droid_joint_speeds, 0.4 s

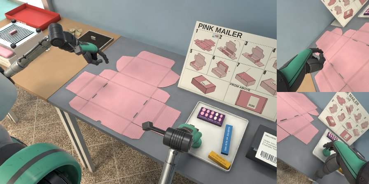R joints 7 35 20 125 41 -89 4, 459 -360 52, 0 0 -100, 100 5 0, 96, tips 15 -12 123, 21 106 124, 4 106 125, -13 107 122, -28 104 102. L joints 65 31 -40 108 43 -95 33, 561 99 151, -2 0 -100, -97 25 2, 0, tips 32 -78 94, 29 -110 121, 5 -40 64, -10 -37 58, -22 -38 54. Torso joints 195. Base. Camera 30 -494 783, 57 40 -72, 53 -85 -5

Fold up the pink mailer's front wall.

[0.84, 0.00, -0.82, -0.42, 0.35, -0.02, -0.48, 0.00, 0.000, 0.000, 0.000, 0.000, 0.000, 0.000, 0.000, 0.000, 0.000, 0.000, 0.000, 0.000, 0.000, 0.000, 0.000, -0.02, -0.21, -0.33, 0.34, -0.06, -0.50, 0.81, 1.00, 0.000, 0.000, 0.000, 0.000, 0.000, 0.000, 0.000, 0.000, 0.000, 0.000, 0.000, 0.000, 0.000, 0.000, 0.000, -0.002, 0.000, 0.000, 0.000]
